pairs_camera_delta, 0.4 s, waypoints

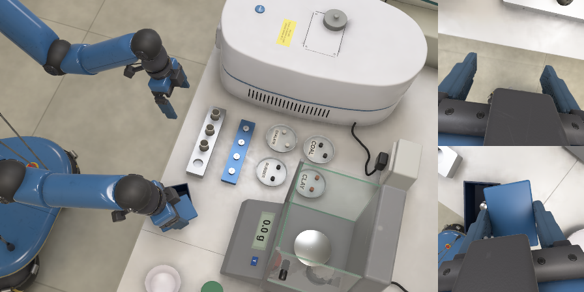R -105 157 1412, 32 27 91, 46 79 -40, 63. L -113 -127 1603, 28 53 80, -30 84 -46, 94. Camera 1406, 5 -47 -88

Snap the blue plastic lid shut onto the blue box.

R: position x=-10 y=-41 z=+28 rotation rx=-0.2 ry=+6.4 rz=+12.1 grip=-12 | L: position x=+0 y=+0 z=+0
